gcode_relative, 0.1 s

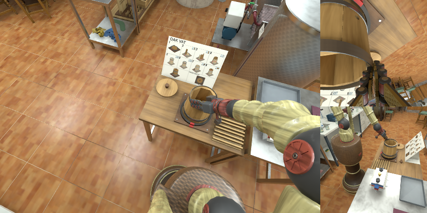R 461 271 1018, 20 63 -75, -85 49 19, 1. Base. Camera 29 226 1762, 37 23 -90, 53 -85 0

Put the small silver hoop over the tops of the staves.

G91 G1 X-0.5 Y0.1 Z-0.1 A0.1 B0.4 C0.1 S10.9
